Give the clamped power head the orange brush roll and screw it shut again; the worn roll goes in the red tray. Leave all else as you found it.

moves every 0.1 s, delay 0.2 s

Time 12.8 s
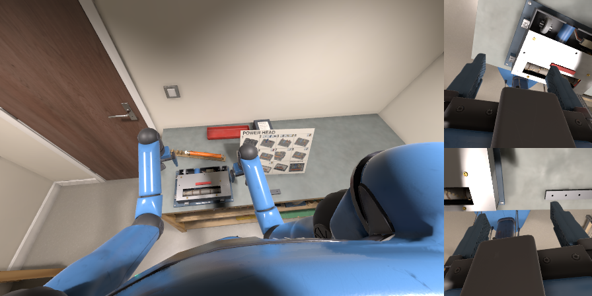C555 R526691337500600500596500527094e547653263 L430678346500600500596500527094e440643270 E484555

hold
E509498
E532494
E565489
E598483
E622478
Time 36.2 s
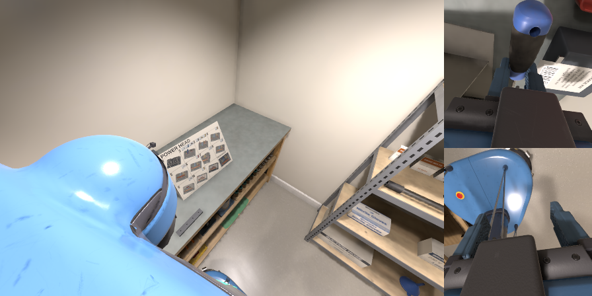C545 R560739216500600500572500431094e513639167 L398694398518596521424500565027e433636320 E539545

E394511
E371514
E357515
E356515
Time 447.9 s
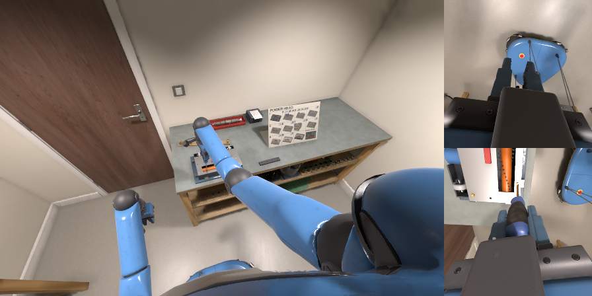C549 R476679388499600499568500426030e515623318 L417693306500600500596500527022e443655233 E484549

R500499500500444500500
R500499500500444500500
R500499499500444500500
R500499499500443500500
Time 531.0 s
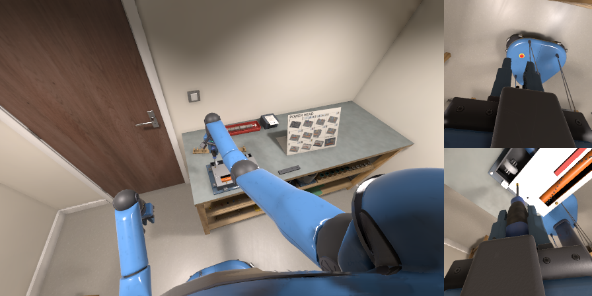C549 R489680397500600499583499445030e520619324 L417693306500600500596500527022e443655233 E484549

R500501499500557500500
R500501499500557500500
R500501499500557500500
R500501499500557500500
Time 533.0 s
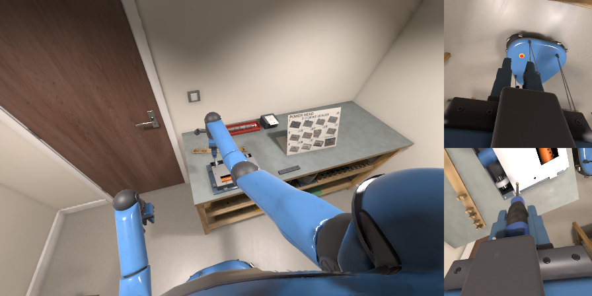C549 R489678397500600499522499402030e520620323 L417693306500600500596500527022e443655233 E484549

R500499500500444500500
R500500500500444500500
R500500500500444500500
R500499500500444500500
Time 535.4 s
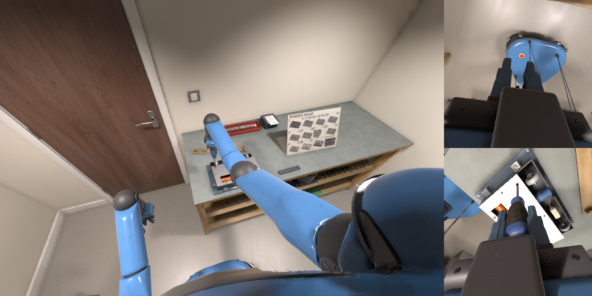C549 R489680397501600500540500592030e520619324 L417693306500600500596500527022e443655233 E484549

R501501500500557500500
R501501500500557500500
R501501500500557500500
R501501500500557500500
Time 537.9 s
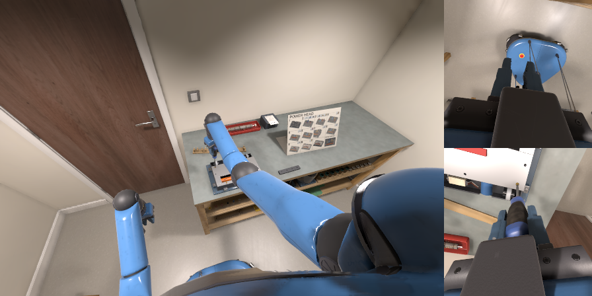C549 R489679397499600500433500425030e521621323 L417693306500600500596500528022e443655233 E484549

R500499500500444500500
R500500500500444500500
R500500500500444500500
R500499500500443500500
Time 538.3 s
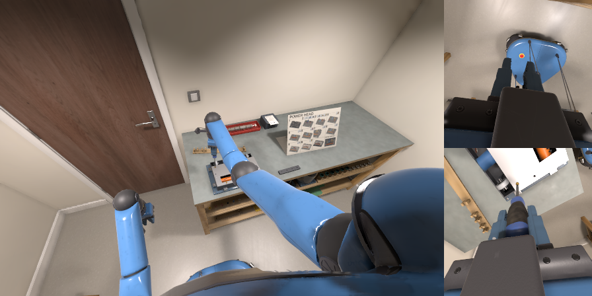C549 R489678397500600499511499401030e520620323 L417693306500600500596500527022e443655233 E484549

R500499500500443500500
R500499500499444500500
R500499499499444500500
R500499500500444500500
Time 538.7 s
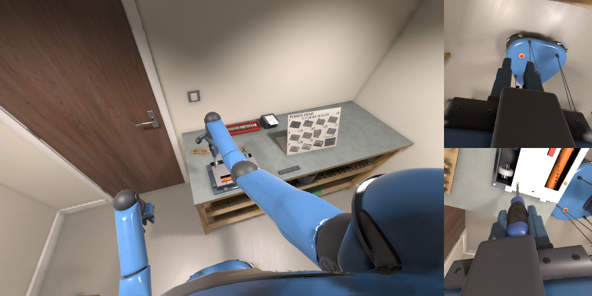C549 R489678397500600499583499444030e520619324 L417693306500600500596500528022e443655233 E484549

R500500500500444500500
R500500500500444500500
R500499500500444500500
R500499499500443500500
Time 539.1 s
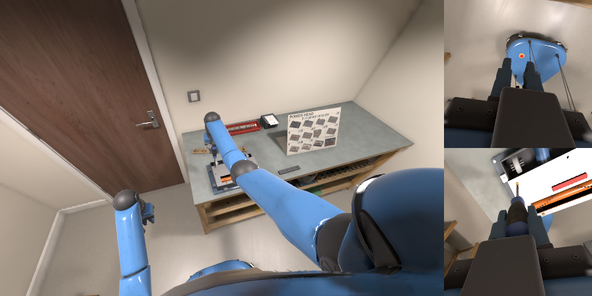C549 R489678397501600499597500525030e520619324 L417693306500600500596500527022e443655233 E484549

R499499499500443500500
R500499499500444500500
R500499499500444500500
R500500499500444500500
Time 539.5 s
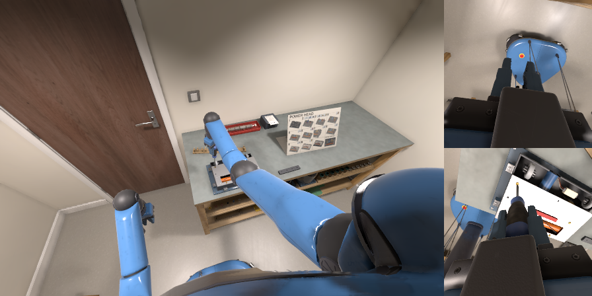C549 R489678397501600500543500590030e520620324 L417693306500600500596500527022e443655233 E484549

R500500500500444500500
R500500500500444500500
R500500499500448500500
R500503499500467500500
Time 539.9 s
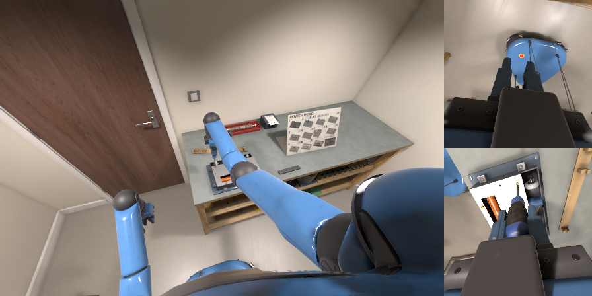C549 R489678397501600500460500592030e520620323 L417693306500600500596500528022e443655233 E484549

R500506500500492500500
R500505500500522500500
R500502500500546500500
R500501500500556500500
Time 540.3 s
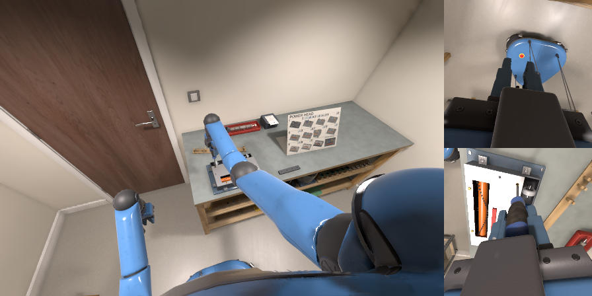C549 R489680397501600500448500585030e520620323 L417693306500600500596500528022e443655233 E484549

R501501500500557500500
R501501500500557500500
R501501500500557500500
R500501500500557500500
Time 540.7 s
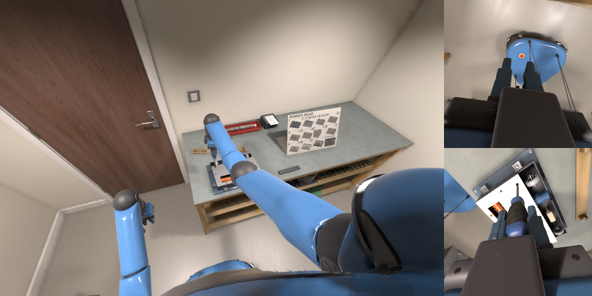C549 R489680397501600500531500595030e520620324 L417693306500600500596500527022e443655233 E484549

R500501500500557500500
R501501500500557500500
R501501500500557500500
R501501500500556500500
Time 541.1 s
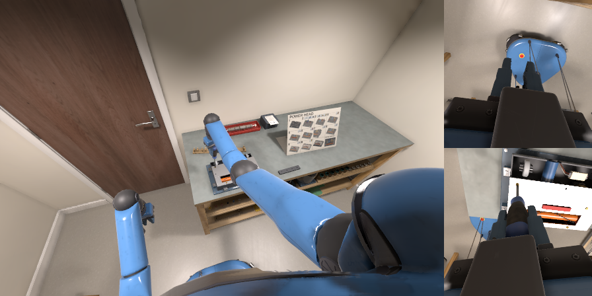C549 R489680397501600499593499538030e520619324 L417693306500600500596500527022e443655234 E484549

R500501500500557500500
R500501500500557500500
R500501499500557500500
R501501499500557500500
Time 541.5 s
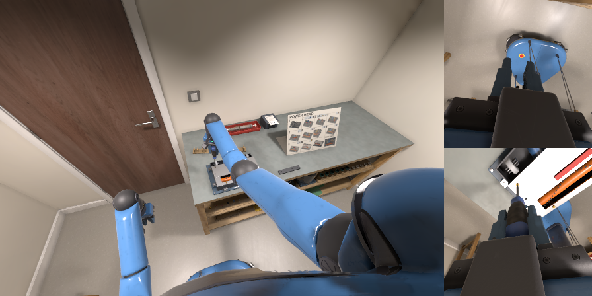C549 R489680397500600499589499454030e520619324 L417693306500600500596500528022e443655233 E484549

R501501499500557500500
R500501500500557500500
R500501499500557500500
R500501499500557500500
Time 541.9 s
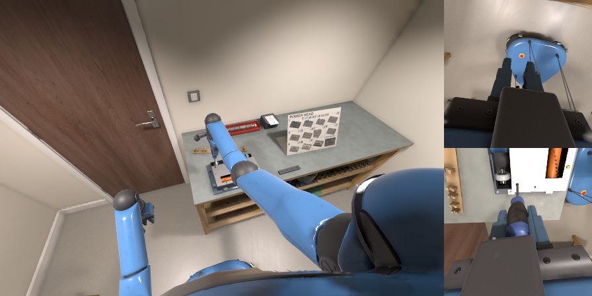C549 R489680397500600499522499402030e520620324 L417693306500600500596500527022e443655233 E484549

R500501499500557500500
R500501500500557500500
R500501500500552500500
R500501500500533500500
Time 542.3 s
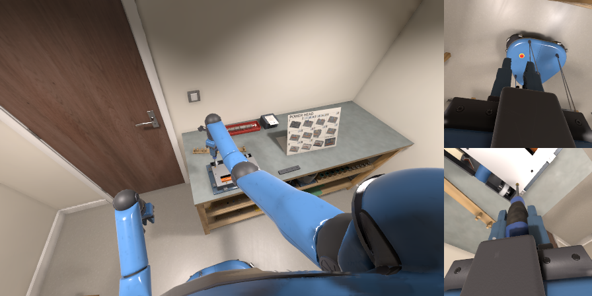C549 R489680397499600500440499420030e521621323 L417693306500600500596500527022e443655233 E484549

hold
hold
hold
R500497500500497500500
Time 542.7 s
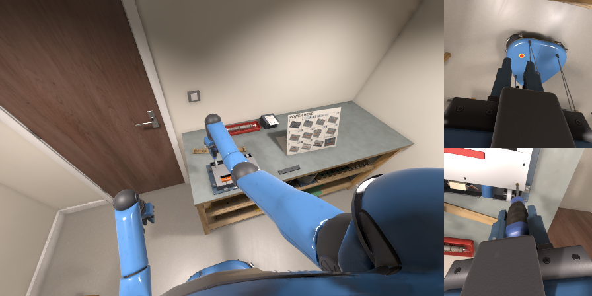C549 R489680397499600500419499441030e521621323 L417693306500600500596500527022e443655234 E484549

R500493500500491500500
R500494500500472500500
R500497500500453500500
R500499500500445500500
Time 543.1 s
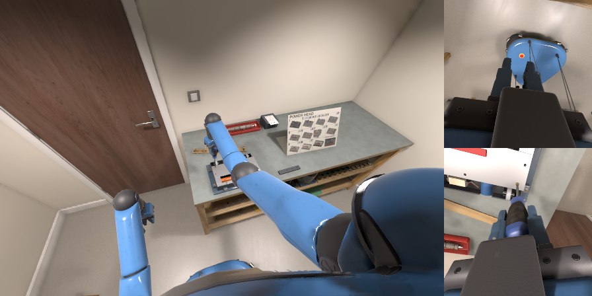C549 R489679397499600500433499426030e521621323 L417693306500600500596500527022e443655233 E484549

R500498500500444500500
R500499500500444500500
R500500500500444500500
R500500500500444500500
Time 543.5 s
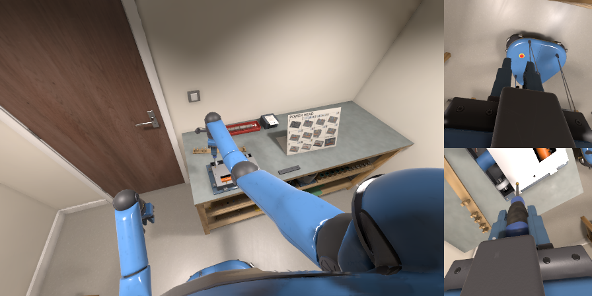C549 R489678397500600499511499401030e520620324 L417693306500600500596500527022e443655233 E484549

R500499500500444500500
R500499500500444500500
R500499499500443500500
R500499499500443500500
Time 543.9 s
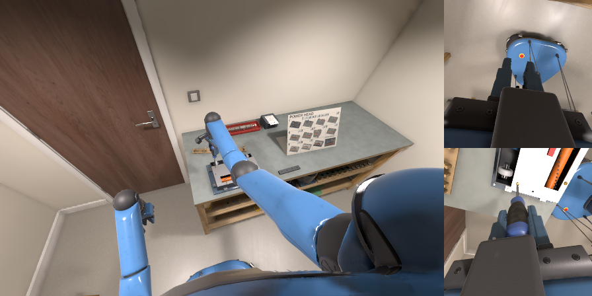C549 R489678397500600499582499443030e520619324 L417693306500600500596500528022e443655233 E484549

R500500500500444500500
R500500500500444500500
R499499500500444500500
R499499499500444499500
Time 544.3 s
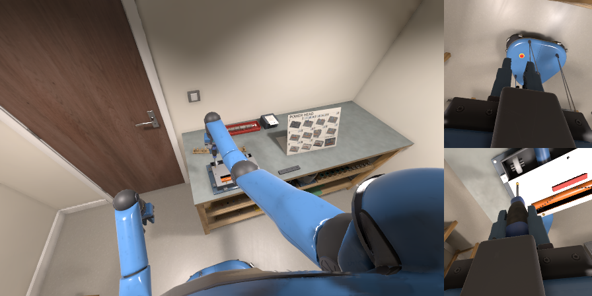C549 R489678397500600499597500526030e520619324 L417693306500600500596500527022e443655233 E484549

R500499499500444499500
R500500499500444500500
R500500500500444500500
R501499500500444500500
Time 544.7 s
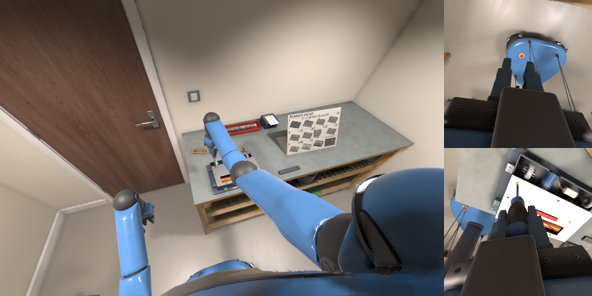C549 R489678397501600500544500590030e520620323 L417693306500600500596500528022e443655233 E484549

R500499499500444500500
R500500499500444500500
R500500500500447500500
R500503500500467500500
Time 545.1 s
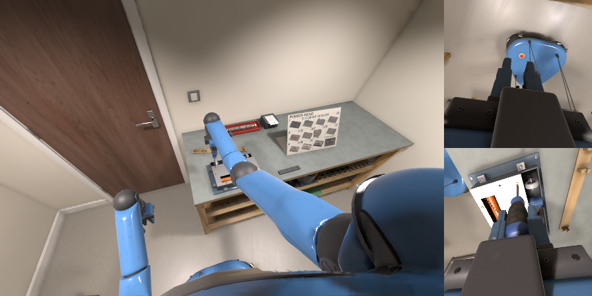C549 R489679397501600500461500592030e520620323 L417693306500600500596500527022e443655233 E484549

R500506500500493500500
R500505500500522500500
R500502500500545500500
R500501500501555500500
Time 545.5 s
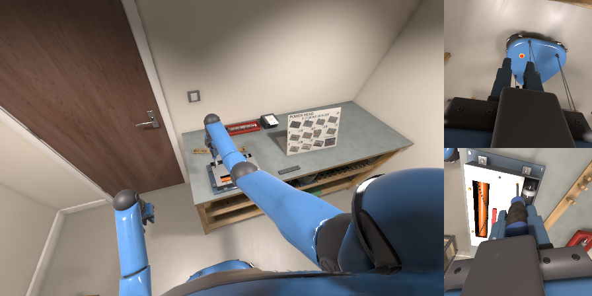C549 R489680397501600500448500585030e520620323 L417693306500600500596500527022e443655233 E484549

R500501500500557500500
R500501500500558500500
R501501500500558500500
R501501500500557500500
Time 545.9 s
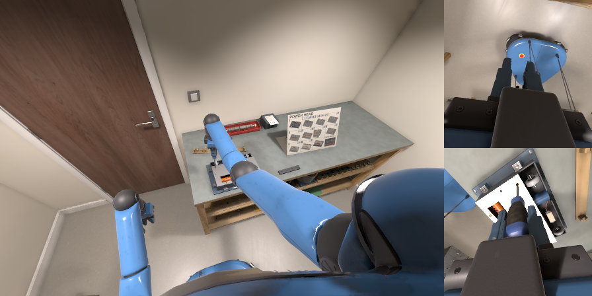C549 R489680397501600500530500595030e520620324 L417693306500600500596500528022e443655233 E484549

R501501500500557500500
R501501500500557500500
R501501500500557500500
R500501500500557500500
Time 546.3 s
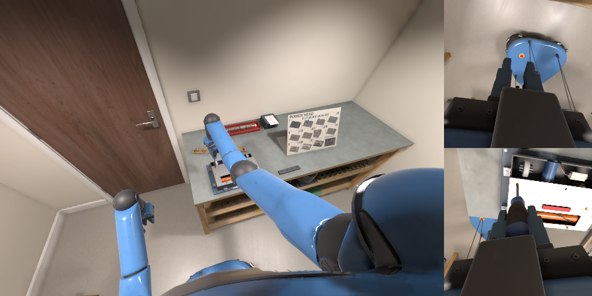C549 R489680397501600499592499538030e520619324 L417693306500600500596500527022e443655234 E484549

R500501500500557500500
R500501500500557500500
R500501499500557500500
R500501499500557500500
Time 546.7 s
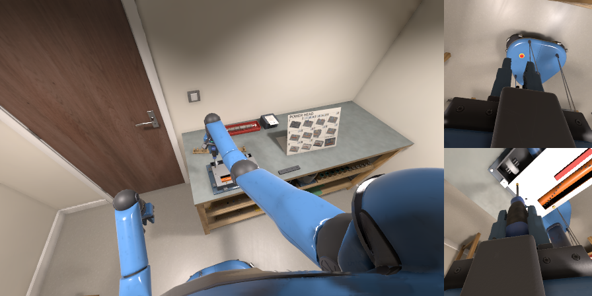C549 R489680397500600499589499454030e520619324 L417693306500600500596500528022e443655233 E484549

R500501499500557500500
R500501499500557500500
R500501499500556500500
R500501499500557500500
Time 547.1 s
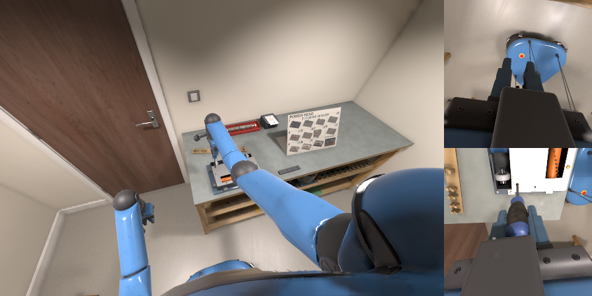C549 R489680397500600499522499402030e520620324 L417693306500600500596500527022e443655233 E484549

R500501499500557500500
R500501499500557500500
R500501500500553500500
R500501500500532500500
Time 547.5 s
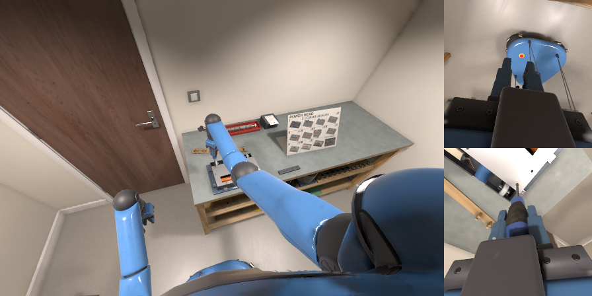C549 R489680397499600500440500420030e521621323 L417693306500600500596500527022e443655233 E484549

R500501500500511500500
hold
hold
R500497500500497500500
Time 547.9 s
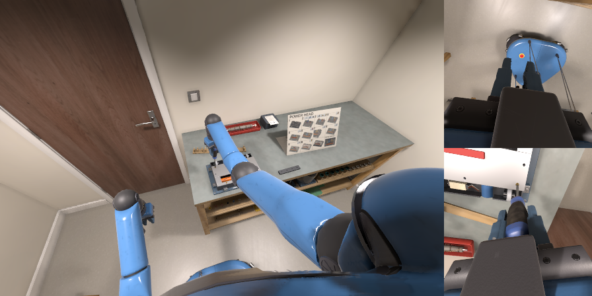C549 R489680397499600500419500441030e521621323 L417693306500600500596500527022e443655234 E484549

R500493500500490500500
R500494500500472500500
R500497500500453500500
R500499500500445500500
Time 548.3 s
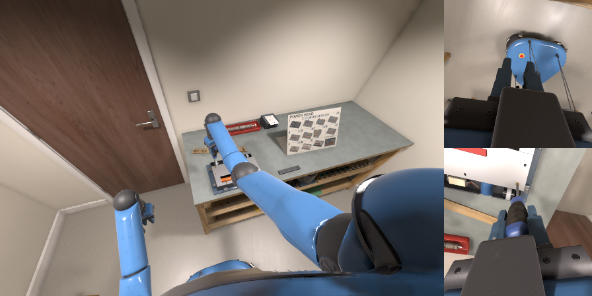C549 R489679397499600500433499426030e521621323 L417693306500600500596500528022e443655233 E484549

R500499500500444500500
R500499500500444500500
R500499500500444500500
R500499500500444500500
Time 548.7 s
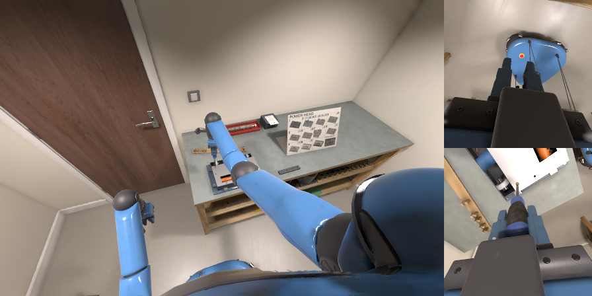C549 R489679397500600499511499401030e520620323 L417693306500600500596500527022e443655233 E484549

R500499500500444500500
R500500500500444500500
R500500499500444500500
R500499499500444500500
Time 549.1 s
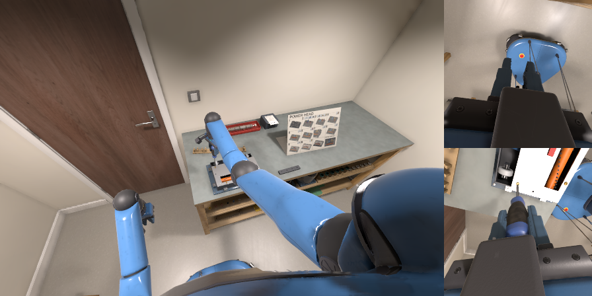C549 R489679397500600499583500444030e520619324 L417693306500600500596500528022e443655233 E484549

R500499500500443500500
R500500500500443500500
R500500500500444499500
R499499499500444499500
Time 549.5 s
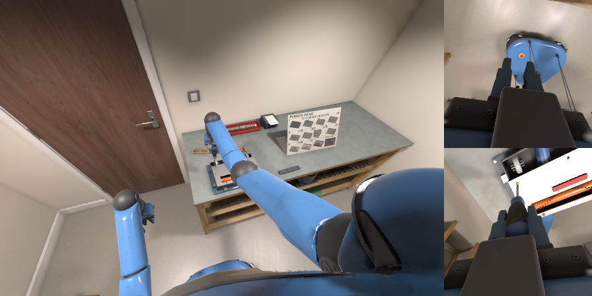C549 R489679397500600499597500526030e520619324 L417693306500600500596500528022e443655233 E484549

R499499499500444500500
R500499499500444500500
R501499500500444500500
R500499500500444500500
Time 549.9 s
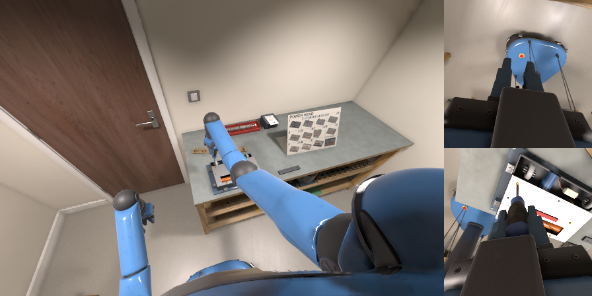C549 R489678397501600500544500590030e520620323 L417693306500600500596500527022e443655233 E484549

R500500499500443500500
R500500499500443500500
R500500499500448500500
R500503500500468500500
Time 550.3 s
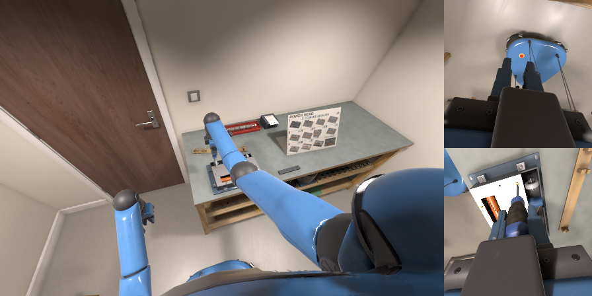C549 R489679397501600500460500592030e520620323 L417693306500600500596500527022e443655233 E484549

R500506500500492500500
R500504500500519500500
R500502500500540500500
R500501500500548500500
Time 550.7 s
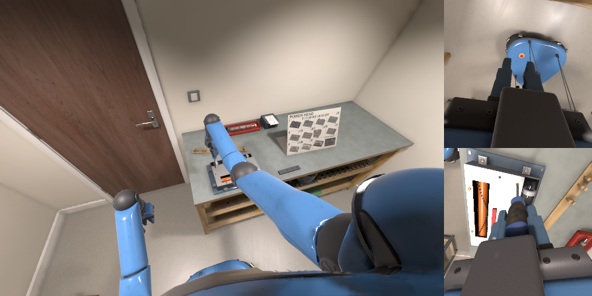C549 R489680397501600500446500584030e520620323 L417693306500600500596500527022e443655233 E484549

R500501500500550500500
R500501500500550500500
R500501500500550500500
R500501500500550500500
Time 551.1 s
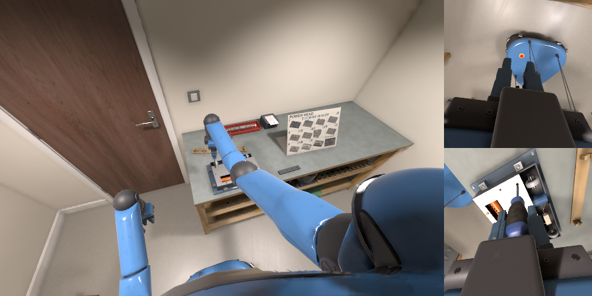C549 R489680397501600500518500598030e520620324 L417693306500600500596500527022e443655233 E484549

R501501500500549500500
R501501500500549500500
R501501500500547500500
R500501500500530500500
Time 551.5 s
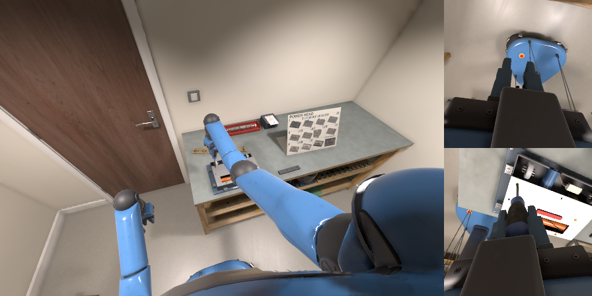C549 R489680397501600499581499559030e520619324 L417693306500600500596500527022e443655233 E484549

hold
hold
hold
R501501500500519500500
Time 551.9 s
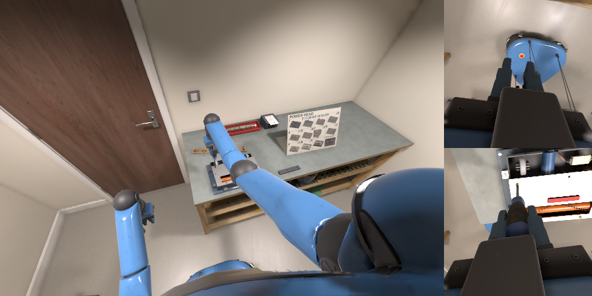C549 R489680397501600499593499536030e520619324 L417693306500600500596500528022e443655233 E484549

R501501500500538501500
R501501500500545501500
R500501500500543500500
R500501500500527500500
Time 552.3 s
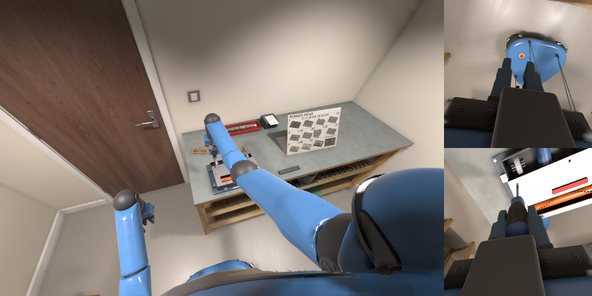C549 R489680397500600499600500493030e520619324 L417693306500600500596500527022e443655233 E484549

hold
R500501500500503500500
hold
R500501500500501500500
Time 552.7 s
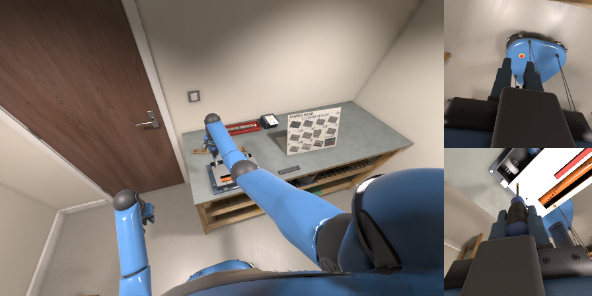C549 R489680397500600499596499471030e520619324 L417693306500600500596500527022e443655233 E484549

R500500500500497500500
R500499500500493500500
R500499500500494500500
hold
R500499499500499500500
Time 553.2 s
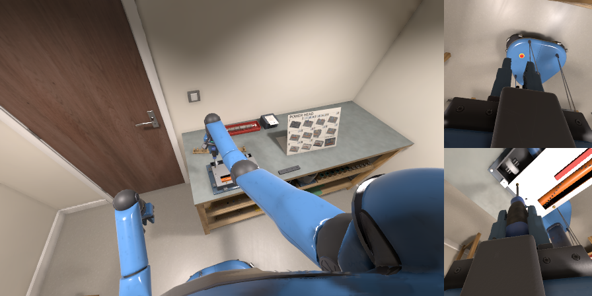C549 R489680397500600499597499477030e520619324 L417693306500600500596500527022e443655233 E484549

hold
R500498500 L501500501501501500530
R500489500 L505500510504507501500
R500480499500498502500 L509500520506513501500
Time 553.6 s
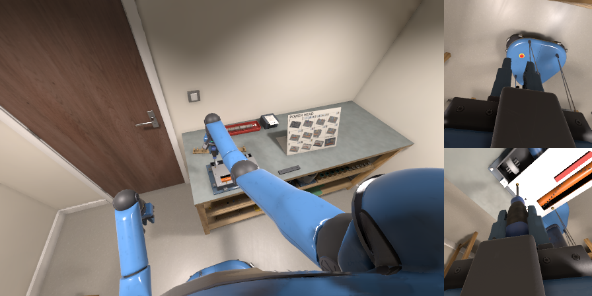C549 R489680397500600499598499478030e520619324 L417693306500600500596500527022e443655233 E484549

R499483495500494506500 L512499525508516502500
R498492491501490510500 L513498525508517502500
R496497486502484515500 L514498524508516502500
R496499481504480519500 L515498524509516502500
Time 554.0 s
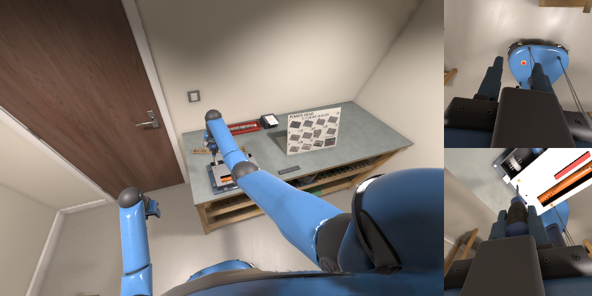C549 R488674395494600499599506484030e523623321 L422693315499599510600501508052e443655235 E484549

R496499478507479520500 L516497524509516503500
R497499478508479520500 L517496523509516503500
R496498477510479519500 L518496523509516502500
R496497477512480519500 L518495523509516502500
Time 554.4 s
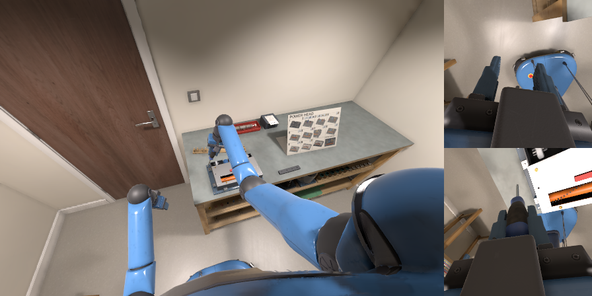C549 R486673387467594501593533515030e532636311 L428692326499597523598505483052e443655237 E484549

R497497478514482519500 L519494522509516503500
R497497479515483518500 L520494522509515504500
R497499480516485517500 L522494521509515504500
R498503482515488515500 L523493520509515503500
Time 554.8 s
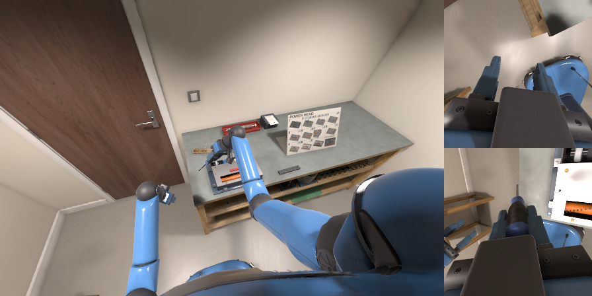C549 R485672377440580505572550548030e539645297 L436690336502594535591513461052e444655238 E484549

R500518487510492510500 L523492520510515503500
R500530493506496506500 L524492519510516503500
R500522497 L525492518510516504500
L525491518510515504500
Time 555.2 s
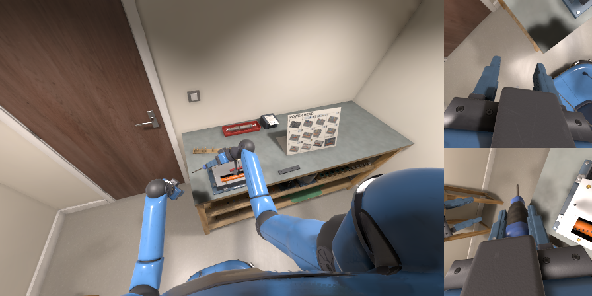C549 R484678371425566508552551568030e543650288 L446687346506588547579525444052e445655240 E484549

R500500500 L526490517510514504500
L528489516510514504500
L529488515511514504500
L529488514511514504500
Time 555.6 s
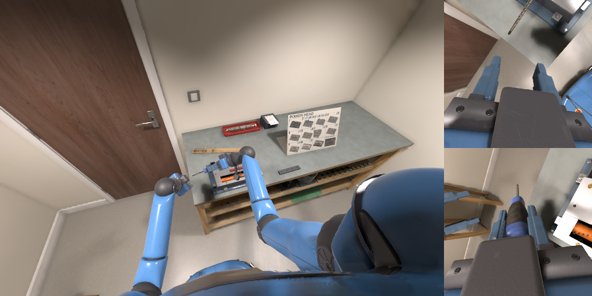C549 R484681370425565508551551569030e543650287 L458683353513581558562539432052e446654242 E484549

L529488512511514505500
L528488511511513505500
L518492506507508502500
hold
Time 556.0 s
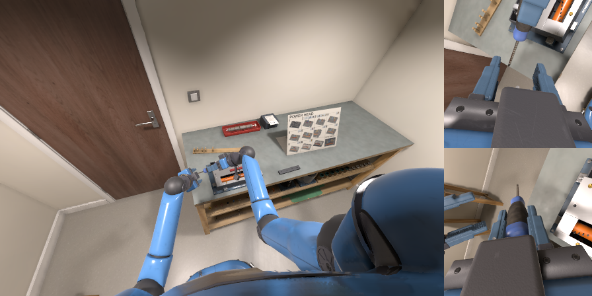C549 R484681370425565508552551569030e543650287 L471678359521571567544554428052e447654243 E484549

L500499500500500500500
L499500500
hold
hold
